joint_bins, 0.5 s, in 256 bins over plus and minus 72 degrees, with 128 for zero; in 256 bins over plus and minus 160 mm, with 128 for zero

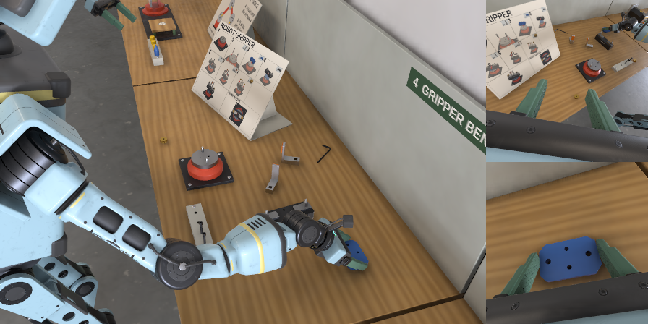R joints 48 34 -19 58 -158 39 22, 661 -519 18, 73 -23 -64, -31 -95 -1, 87. L joints 60 83 -28 100 -54 67 -45, 466 393 370, 44 -69 -57, -84 -54 0, 60. Torso joints 489. Base. Camera -11 -1001 938, 43 65 -63, 83 -55 1

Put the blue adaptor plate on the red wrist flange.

128 132 129 139 130 138 130 178 128 128 128 128 128 128 128 138 128 128 128 128
